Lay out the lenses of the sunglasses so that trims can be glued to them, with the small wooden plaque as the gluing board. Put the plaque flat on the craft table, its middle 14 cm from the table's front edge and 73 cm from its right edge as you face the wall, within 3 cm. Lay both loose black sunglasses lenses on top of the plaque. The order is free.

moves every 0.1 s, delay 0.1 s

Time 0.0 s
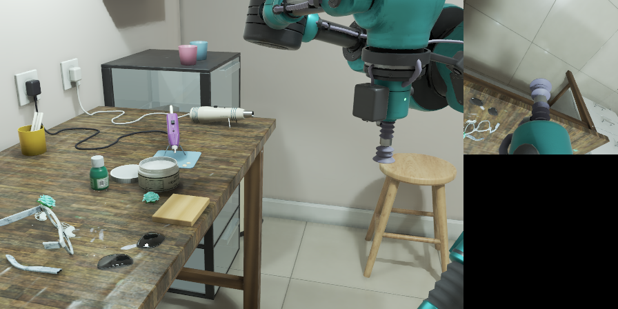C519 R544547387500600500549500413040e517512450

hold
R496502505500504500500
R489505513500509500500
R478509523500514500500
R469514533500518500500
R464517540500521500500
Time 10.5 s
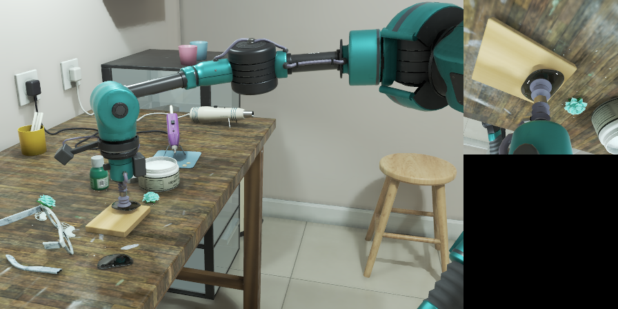C519 R451594453500600500452500588000e510538489

hold
R500501500
hold
hold
R500491500
R501481496
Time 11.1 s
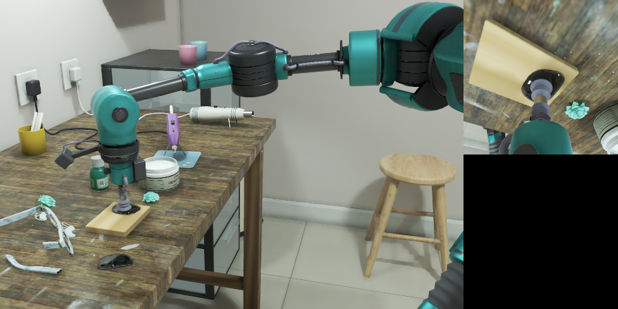C519 R452594453500600500452500588040e510538489

R503475482
R505475466
R506484453500500501500
R507494448
R508499447499500501500
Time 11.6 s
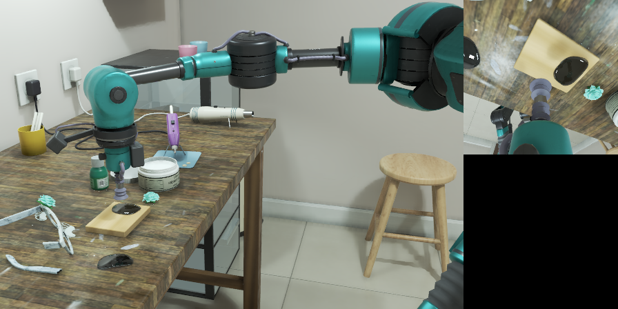C519 R454584436499600500452499588040e509533477

R508500450
R506500461
R504500473
R502500487
R500500496
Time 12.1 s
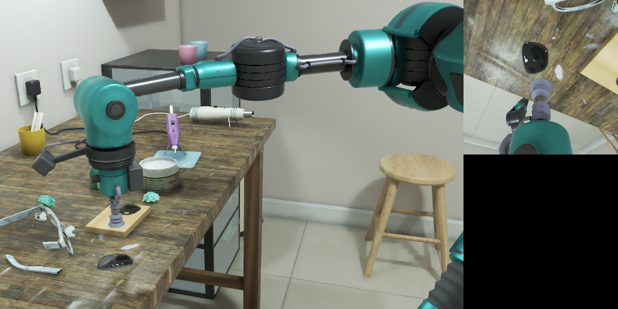C519 R457584415499600499452500588040e512534460

hold
hold
R499511500499500501500
R497523500499500502460
R496529500499500502500
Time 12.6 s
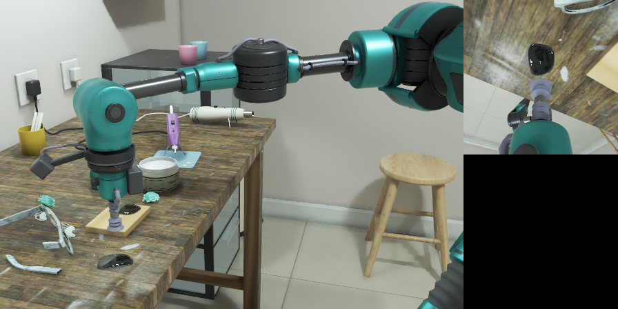C519 R457585415498600499452500588040e512535460

R497527499499500502500
R498521499
R499513500
hold
R500502500
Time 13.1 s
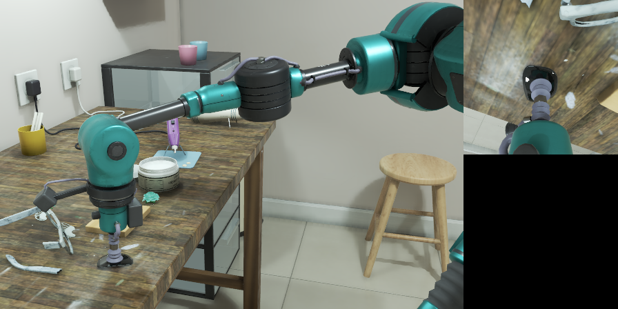C519 R456598415496600498453500588000e513541457

hold
hold
R500491501500501500500
R499480504500504500500
R495472520501512499500
R490473537501520498500
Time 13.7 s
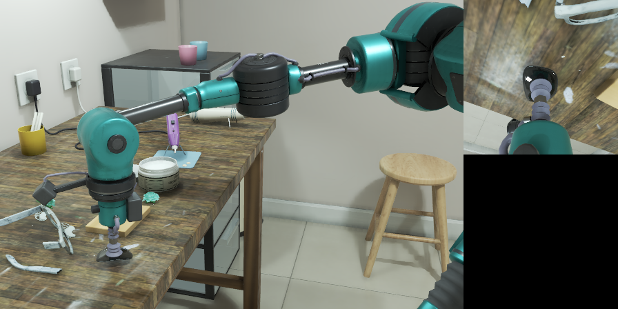C519 R455592416496600498457500590000e511537462

R487484548500525498500
R487497551500527497500
R490506540500525497500
R494510526501520498500
R497507512501511499500
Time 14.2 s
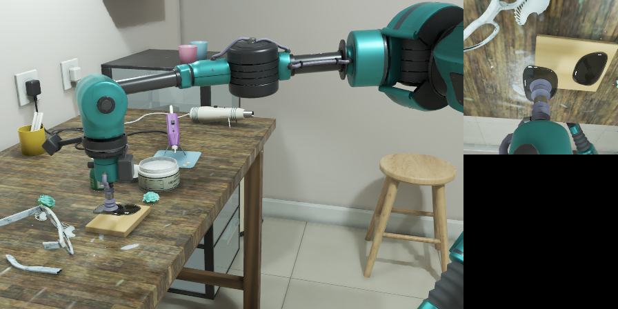C519 R449588439500600499501501600000e509536475

R499502504
hold
R500500500
R500502500
R500507500
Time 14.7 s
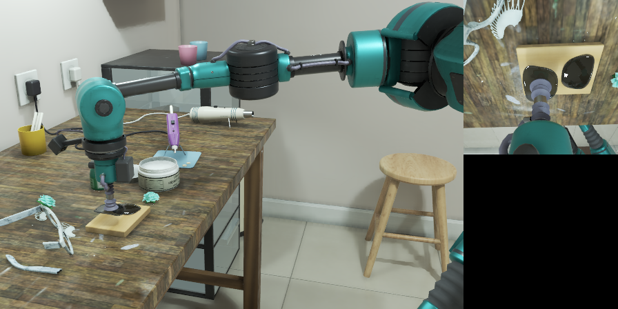C519 R449589441500600500508500600000e509537475

R500513500
R500513500
R500509500500500500530
R500505500
R500503500
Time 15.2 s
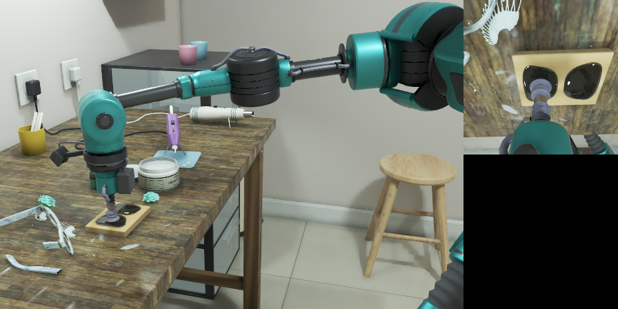C519 R449595441500600500507500600000e510540474

hold
hold
hold
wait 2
R500489500
R502476501
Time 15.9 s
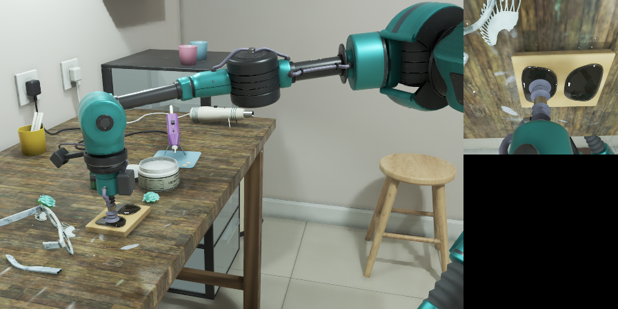C519 R449595441500600500507500600040e510540474

R511464503e499476528
R523457506
R536461510
R543468512
R538479511
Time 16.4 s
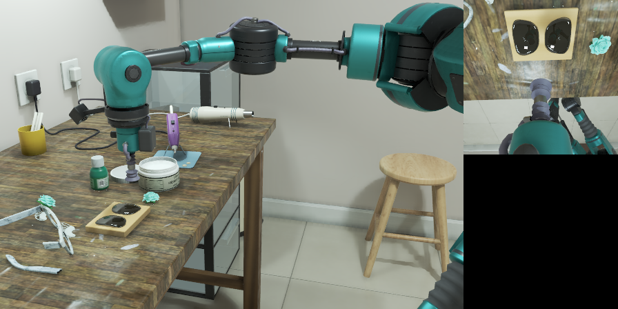C519 R463574445499600500507500600040e511527496

R527487508
R514494504
hold
hold
R500500499500500500500
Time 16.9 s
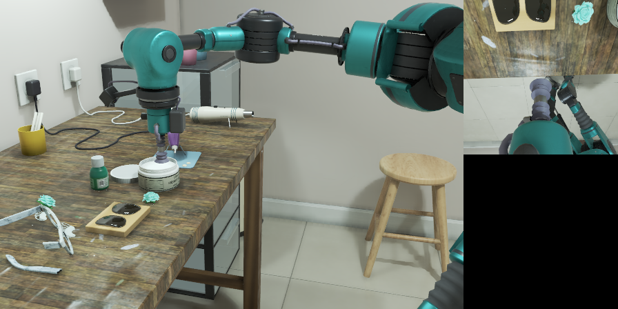C519 R470570448500600500507500600040e513525503

hold
hold
hold
hold
hold
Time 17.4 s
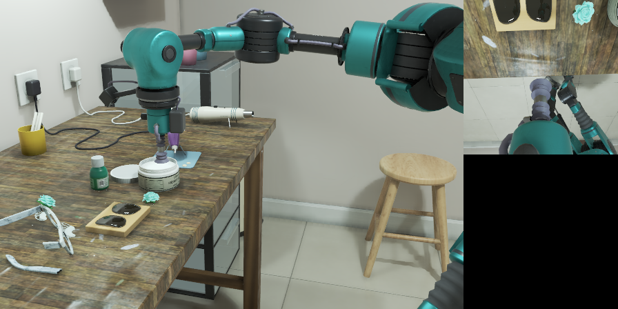C519 R470570447500600500507500600040e513525503

hold
hold
hold
hold
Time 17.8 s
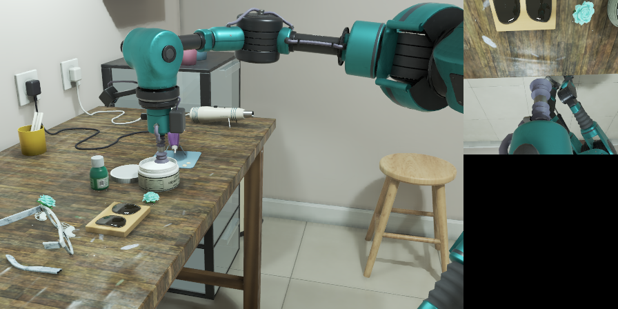C519 R470570447500600500507500600040e513525503

hold
hold
hold
hold
hold
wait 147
done
